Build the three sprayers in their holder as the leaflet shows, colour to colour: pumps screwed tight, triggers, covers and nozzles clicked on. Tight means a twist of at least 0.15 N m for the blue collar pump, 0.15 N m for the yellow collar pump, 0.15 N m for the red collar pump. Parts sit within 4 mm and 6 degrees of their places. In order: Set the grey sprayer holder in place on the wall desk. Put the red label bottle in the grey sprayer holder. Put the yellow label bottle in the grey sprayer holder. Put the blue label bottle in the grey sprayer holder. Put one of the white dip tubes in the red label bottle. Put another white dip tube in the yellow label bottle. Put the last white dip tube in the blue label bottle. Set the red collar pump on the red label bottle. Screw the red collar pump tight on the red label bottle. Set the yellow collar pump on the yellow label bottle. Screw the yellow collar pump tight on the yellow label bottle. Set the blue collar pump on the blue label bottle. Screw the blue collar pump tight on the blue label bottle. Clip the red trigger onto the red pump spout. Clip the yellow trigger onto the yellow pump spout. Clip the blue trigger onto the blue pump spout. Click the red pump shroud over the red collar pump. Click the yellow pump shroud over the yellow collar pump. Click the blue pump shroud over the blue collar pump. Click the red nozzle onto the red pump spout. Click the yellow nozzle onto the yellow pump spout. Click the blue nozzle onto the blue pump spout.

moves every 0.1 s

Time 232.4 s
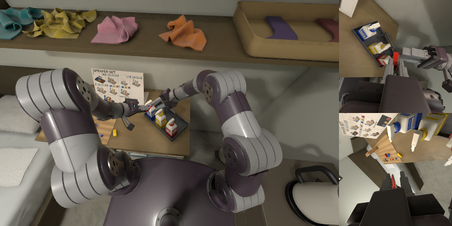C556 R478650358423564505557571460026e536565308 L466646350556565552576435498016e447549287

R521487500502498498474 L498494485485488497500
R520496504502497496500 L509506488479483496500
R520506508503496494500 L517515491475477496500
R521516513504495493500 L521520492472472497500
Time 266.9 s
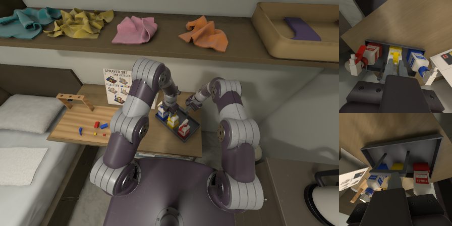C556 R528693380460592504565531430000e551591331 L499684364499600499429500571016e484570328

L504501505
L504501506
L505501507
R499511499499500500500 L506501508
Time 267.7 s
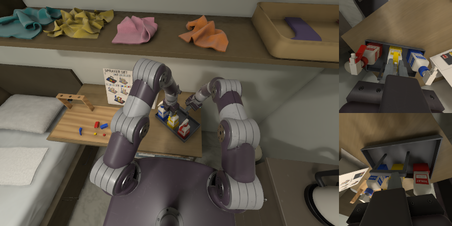C556 R528693380461592505565531431000e550591330 L500683364498600497429501570016e484570327

hold
hold
hold
L502501500500500499500
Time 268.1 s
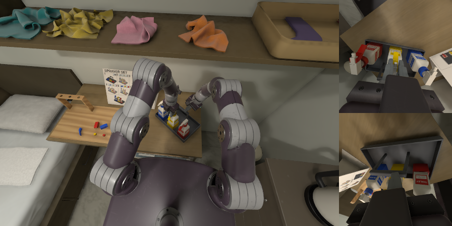C556 R528693380461592505565531431000e550591329 L500683364498600498429500571016e484570326

L502501500501500499500
L500502499
L498502497
L498502496
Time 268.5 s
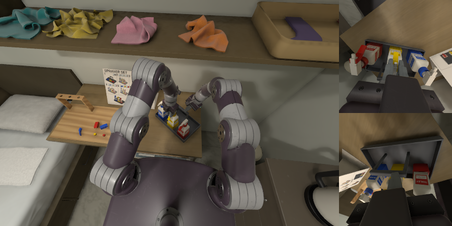C556 R528693380461592505565531431000e550591329 L499683363499600499429500571016e483570326

hold
L499501498
L499501498
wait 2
L499501498500500500520
hold
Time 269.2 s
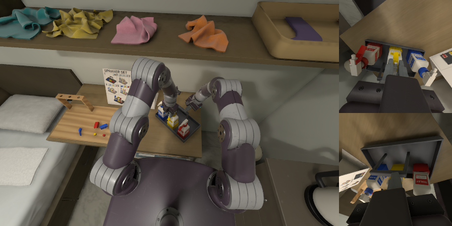C556 R528693379461592505565531431000e550591329 L499684363499600500429500571016e483569326

hold
hold
R500499498 L500495499
R500493498 L500484499
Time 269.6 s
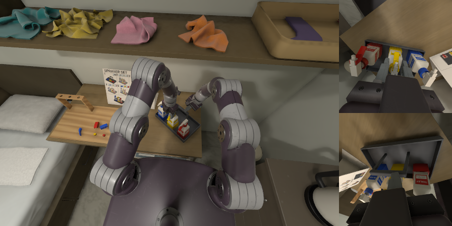C556 R528693379461592504565531431000e550590329 L499683363499600499429500571036e483569325

R499486498499501500500 L497476498500504500500
R499481499498503500500 L489474495499514500500
R499481498497507499526 L478477492499526499500
R498482497495513497500 L462481487499538499500
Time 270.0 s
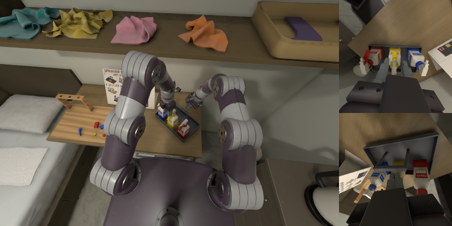C556 R527686379461592504561529426019e549585327 L494673361499600499446500584036e478560321

R496484495493517496500 L448485483500547500500
R495484494492518496500 L440489480500551499500
R494485492492519497500 L438492478499553500500
R493486491493520497500 L438494479499554500500
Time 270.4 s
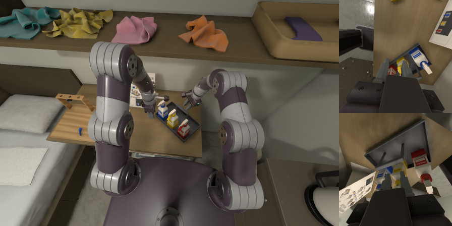C556 R526679377468595503539517409026e547578324 L469668353500600500519500598036e464551315

R493486492494519496500 L438496479499554500500
R493486492494519496500 L437496479500554500500
R493487491493520496500 L437496478500554500500
R493486491494520496500 L438495478500554501500
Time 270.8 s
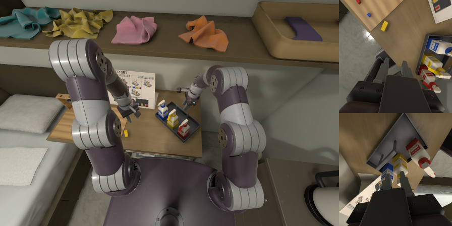C556 R523674373475597503510506401026e543572321 L442666344501600500585499552036e447547310

R494487492495518497500 L442495481500550501500
R496490493496515497500 L453495484500541501500
R498492495497510498500 L468495488500528502500
R500496497499505499500 L486497494499513502500
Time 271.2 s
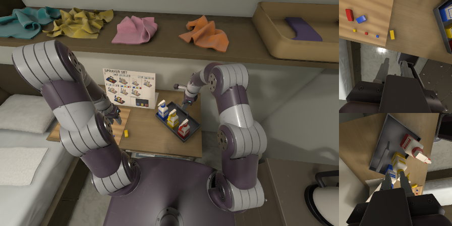C556 R521669371480598503488500401026e541568318 L421664337501600500600499493036e437546304

L497499498
hold
hold
hold
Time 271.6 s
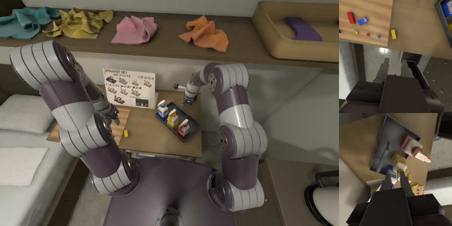C556 R521669371480598503486500401026e540567318 L420664336500600499599500490036e436546304

hold
L501499497
L501499497
hold
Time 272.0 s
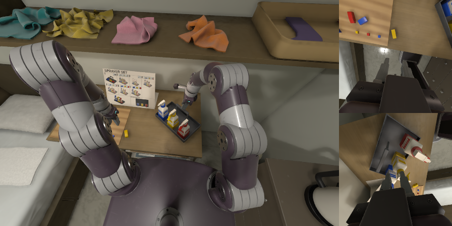C556 R521669371480598503486500401026e540567318 L420664336500600499599500490036e436546304

hold
B500501500
B499505500
L500499498 B497511500
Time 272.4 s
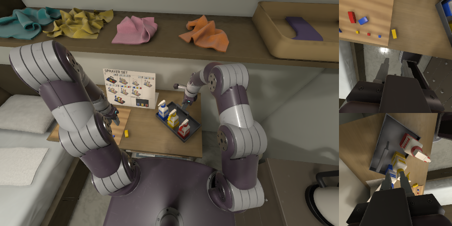C556 R520669371480598503486500401026e540567318 L420664336500600499599500490036e436546304

B495517500
B494522500
B493528500
B491534500
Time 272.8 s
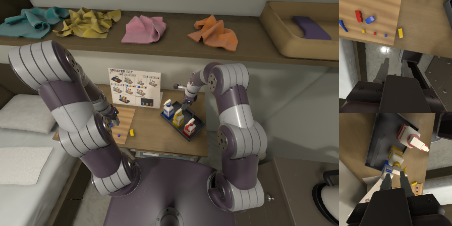C556 R520669371480598503486500401026e541567318 L420664336500600499600500490036e438546304

B490539500
B489543500
B487548500
B486552500
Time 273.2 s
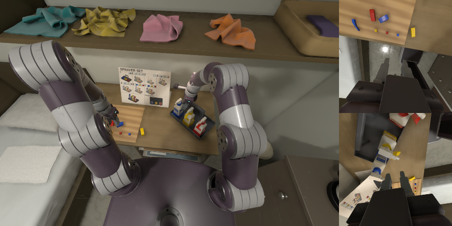C556 R520669370480598503486500401026e542567318 L420664336500600499599500490036e439546304

B485556500
B484559501
B484562501
B483565500
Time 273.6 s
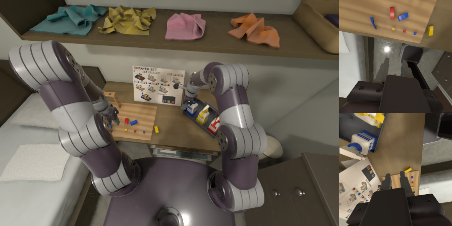C556 R521669371480598503486500401026e543567318 L420664336500600499599500490036e440546305

B482567500
L500499499 B482568500
B482569500
B482570500
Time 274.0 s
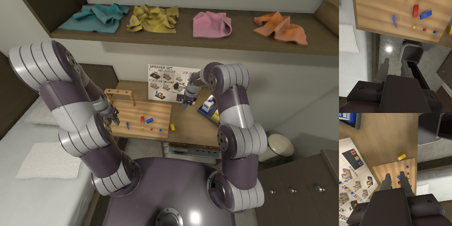C556 R521669371480598503486500401026e544567318 L420664336500600499599500490036e440546305

B482570500
B482569500
B482568500
B482566500
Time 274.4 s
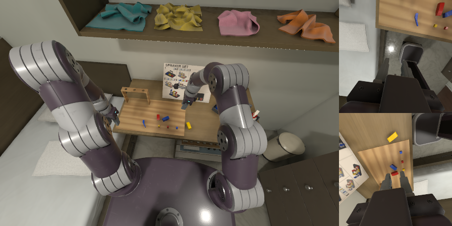C556 R521669371480598503486500401026e540567318 L420664336500600499599500490036e437546304

B483564500
B484562500
B484559500
B485555500
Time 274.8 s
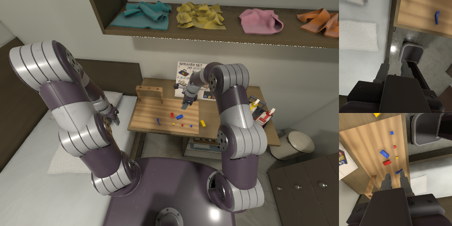C556 R521669371480598503486500401026e544567318 L420664336500600499599500490036e440546304

B486551500
B488547500
B489543500
B490538501
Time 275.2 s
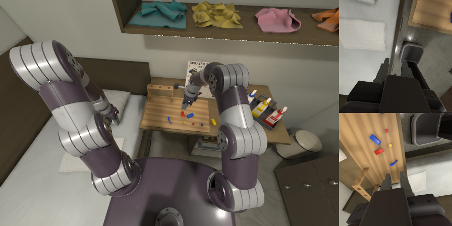C556 R521669371480598503486500401026e543567318 L421664336500600499599500490036e439546304

R501499499 B491533500
B493528500
B494522500
B496515500
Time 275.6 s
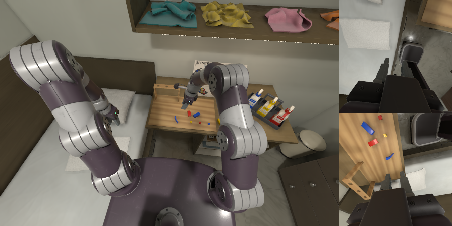C556 R521669371480598503486500401026e542567318 L421664336500600499599500490036e439546304

B497510500
hold
hold
hold
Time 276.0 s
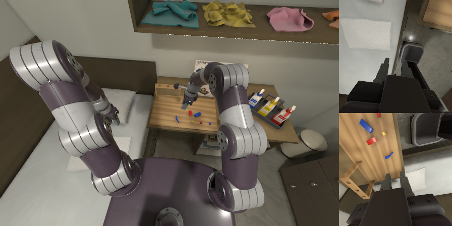C556 R521669371480598503486500401026e540567318 L420664336500600499599500490036e437546304

hold
hold
R497516501498510498500
R495534503496520496500
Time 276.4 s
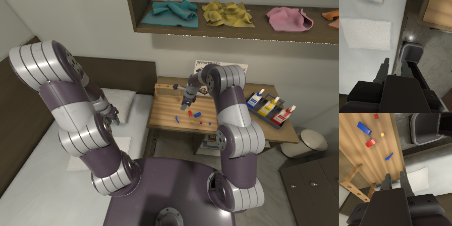C556 R520674372483598502476498403026e539569319 L420664336500600499600500490036e436546304

R494549506495528494500
R492559508495535493500
R491564507496538493500
R492563506497537493500
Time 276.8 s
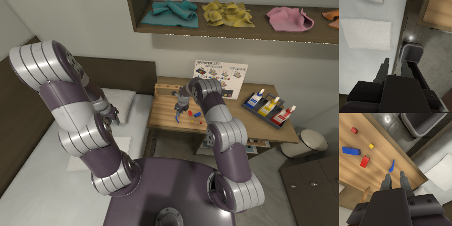C556 R516697375492600500436495423026e532590327 L420664336500600499599500490036e436546304

R495552503498531493500
R499539501500523495500
R500523499501513497500
R501510499
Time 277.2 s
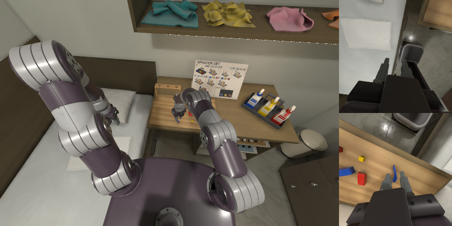C556 R515715376500600499413500451026e528607330 L420664336500600499599500490036e437546304

R501502499
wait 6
R501499499
hold
hold
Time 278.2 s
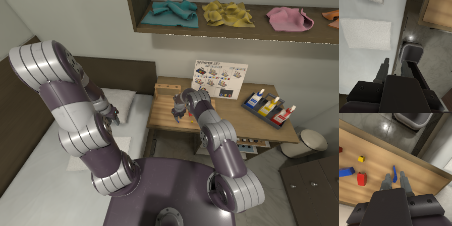C556 R515715376500600500413500451026e528608330 L420664336500600499599500490036e436546304

R503506499
R504513498500501501500
R503519498
R502521498
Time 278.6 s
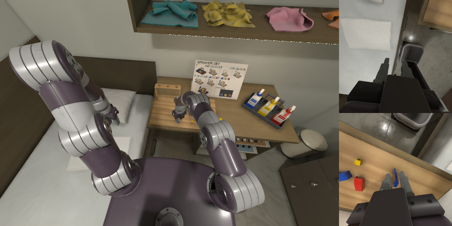C556 R516722376500600499412499452026e529613331 L420664336500600499599500490036e436546304

R502520498501500500500
R501515498
R501509498
R500504499
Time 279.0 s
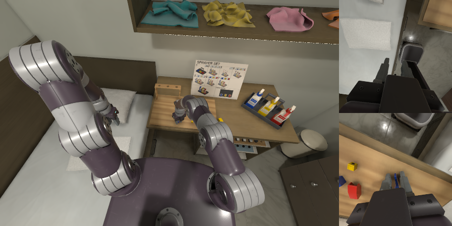C556 R516728376500600500412500452026e529619330 L420664336500600499599500490036e436546304

hold
R501500500
hold
R501499499
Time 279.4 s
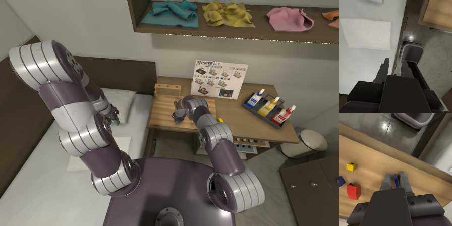C556 R516728376500600500412500452026e529620330 L420664336500600499599500490036e436546304

R500499498500500500474
hold
R501499499
hold
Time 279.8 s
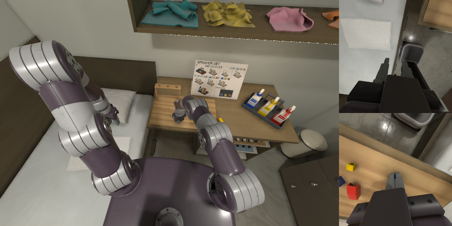C556 R516728376500600500412500452005e529620330 L420664336500600499599500490036e436546304

R501496499 L504498499500500499500
R500484499501498501500 L516497501501501496500
R500470499502494503500 L531495504502501492500
R500460495504481508500 L546492505502501487500
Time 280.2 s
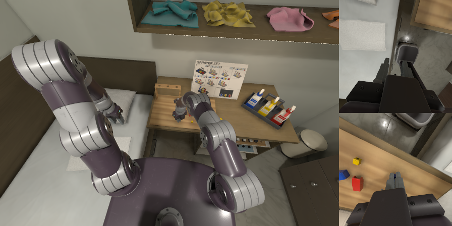C556 R516720375496600503417498445005e529612330 L430662337509600501599492489036e439545303

R499455490507468513500 L556490507503502483500
R500453487511464514500 L560489508503503482500
R501455484513464514500 L559489508503502483500
R501455481515463513500 L558489508504502482500
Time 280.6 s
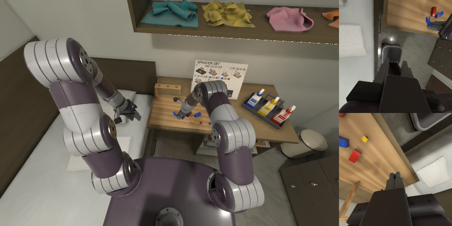C556 R515700369472595512458499409005e537590326 L455658342532595504594469485036e445544304

R500454480518463513500 L559488508504502481500
R500454480520464512500 L560487509504502481500
R501454479523465511500 L560487509505502482500
R500454479526467511500 L560488509505501482500
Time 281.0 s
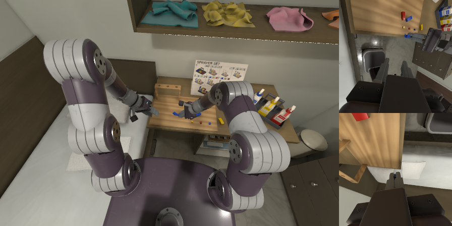C556 R515680361448583521508529405005e546577311 L481654346556583508582447479036e451546306

R500454480527469510500 L558487508505501482500
R500461484524474508500 L548489507504501484500
R499470488519481506500 L536491505503501487500
R499483493511489503500 L520494503
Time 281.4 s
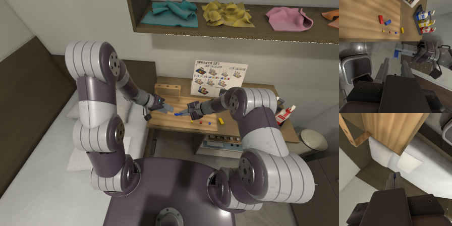C556 R515665355432569526532560427005e552571299 L500650350571570510570433475036e457549311

R499494497 L506497501501500497500
R499498499
hold
hold
hold
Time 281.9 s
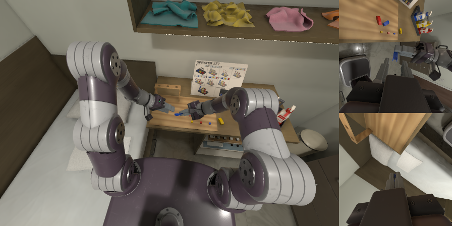C556 R515664355432568526533561428005e553570298 L500650350572569511569432475036e457549311

B500499500
B502495500
B504488500
B506481500
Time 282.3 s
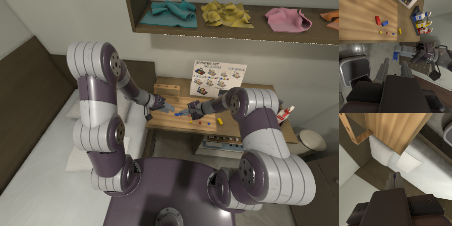C556 R516664355432569526534560428005e553570298 L501650350572568511568432475036e458549311

B508475500
B510468500
B512462500
B514457500
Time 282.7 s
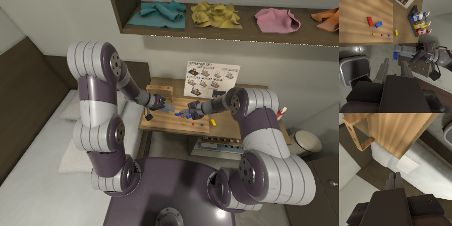C556 R516664355432568526533561428005e551570298 L501650350572568511569432475036e455549311

B515453500
B516448500
B518444500
B519440500
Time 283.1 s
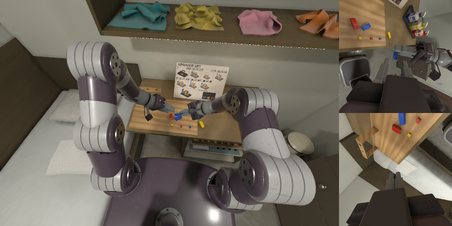C556 R515664355432568526534561428005e550570297 L500650350572568511569432475036e454549310

B520437499
B521435499
B521434500
B521433500
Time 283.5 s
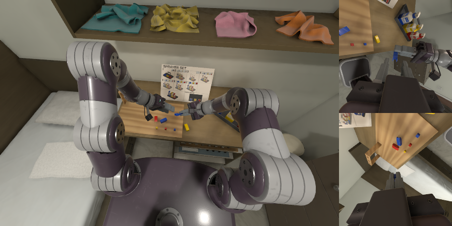C556 R515664355432568526533561428005e552570298 L500650350572569511569432475036e457549311

B522432500
B522432500
B521434500
B520436500
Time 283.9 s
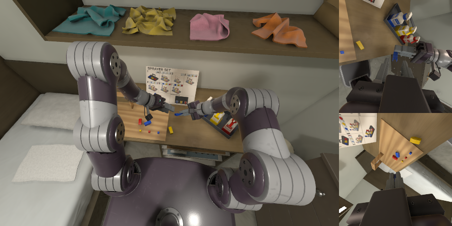C556 R515664354431568526533561428005e548570297 L500650350572569511569432475036e453549310

B520438500
B519441499
B517445499
B516450500
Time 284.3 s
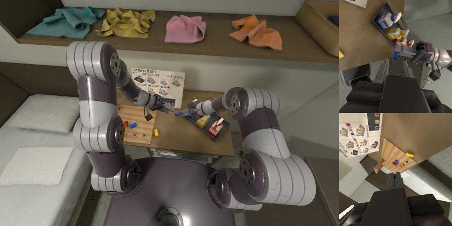C556 R515664354431568526533561428005e552570298 L500650350572569511569432475036e456549311

B515454500
B513459500
B511465500
B509471500
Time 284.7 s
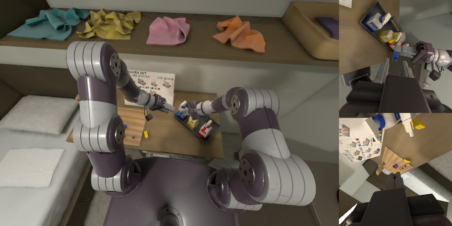C556 R515664354431568526533561428005e550570297 L500650350572569511569432475036e454549310

B507477500
B505483500
B503490500
hold
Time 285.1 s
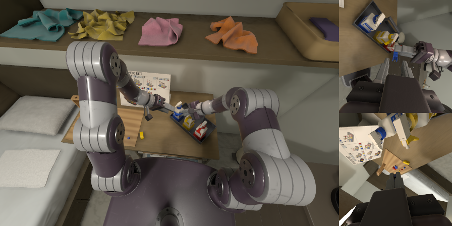C556 R515664354431568526533561428005e551570298 L500650350572569511569432475036e456549311

hold
hold
hold
hold
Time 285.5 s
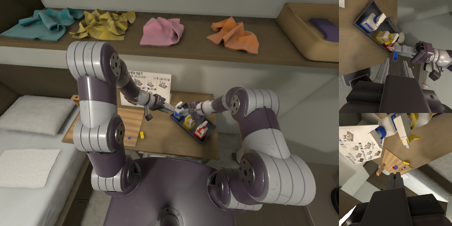C556 R515664355432568526533561428005e553570298 L500650350572568511569432475036e458549311

L502500499
L505503500
L509508500
L513512501
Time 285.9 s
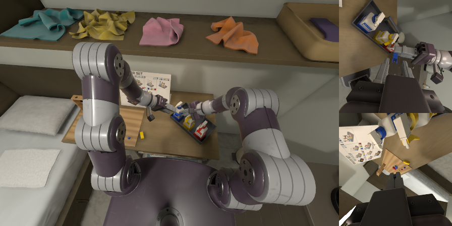C556 R515664355432568526533561428005e553570298 L503652350572569511569432475036e459550313

L516514501500500499500
L515513501
L511510500
L507506499501500500500
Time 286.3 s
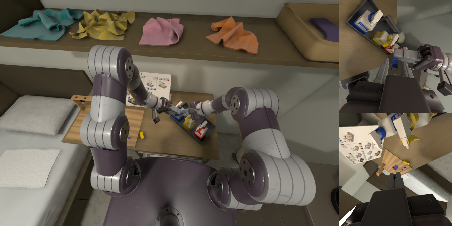C556 R515664354432568526533561428005e552570298 L509658351573568510568431474036e462555317

L503502499
L501500499
hold
L500499499500500500465
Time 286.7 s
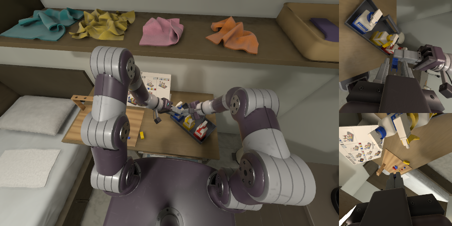C556 R515664355432568526533561428005e552570298 L510658351573568511568431474035e463556318

hold
hold
hold
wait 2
R500499499500500500521
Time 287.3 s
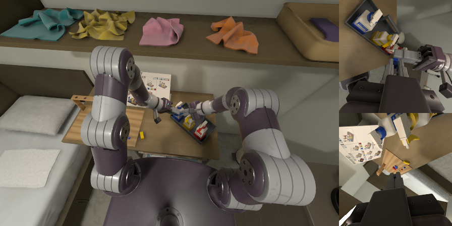C556 R515664355432568526533561428008e552570298 L510658351573568511568431474016e463555317

hold
hold
hold
R504495497 L495495498
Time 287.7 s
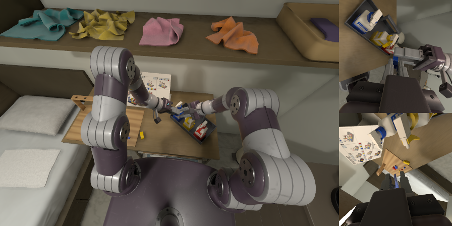C556 R516664354432568526533561428026e552570298 L509658351573568511568431474016e463555317

R511488494 L487488497
R516483493501499499500 L483485498495496502500
R518482493501498498500 L483487501487488504500
R518486497502497496474 L487495507480480507500
